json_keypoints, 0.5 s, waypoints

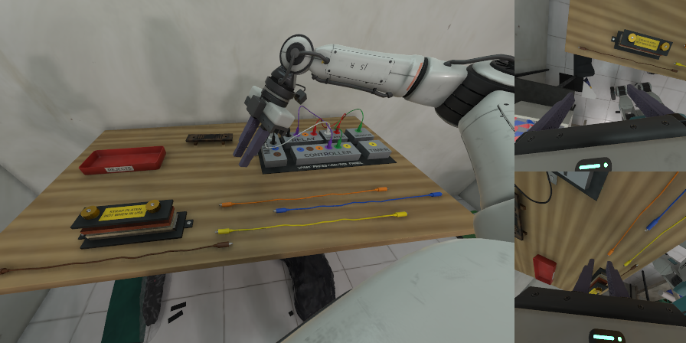R 505 -189 145, 14 46 -88, -99 3 -14, 30. L 411 326 287, 0 0 -100, 0 -100 0, 128. Base. Head -29 42. Camera 144 -40 439, 66 -36 -66, -48 -88 0
{"right": {"points": [488.0, -243.4, 250.6, 529.3, -189.4, 148.6, 480.3, -188.0, 141.5]}, "left": {"points": [410.7, 325.8, 406.6, 410.8, 251.7, 286.6, 410.7, 399.7, 286.6]}, "base": [0.0, 0.0, 0.000], "head": [-0.498, 0.726]}

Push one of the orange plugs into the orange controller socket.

{"right": {"points": [465.6, -215.9, 154.6, 506.8, -138.4, 69.2, 458.3, -128.7, 68.9]}, "left": {"points": [410.6, 325.6, 406.6, 410.7, 251.6, 286.6, 410.6, 399.6, 286.6]}}
